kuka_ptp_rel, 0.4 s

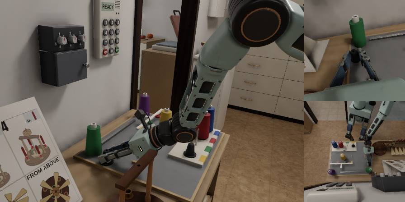R joints -55 66 -28 108 -6 -46 -149, 603 347 40, 71 43 -55, 52 -85 1, 28. Torso joints 369. Base. Camera 4 717 499, 69 -63 -35, -65 -76 8

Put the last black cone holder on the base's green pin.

PTP_REL {A1 -0.01, A2 -2.72, A3 -0.67, A4 2.49, A5 -1.62, A6 -0.12, A7 0.32}
GRIP(17.5)
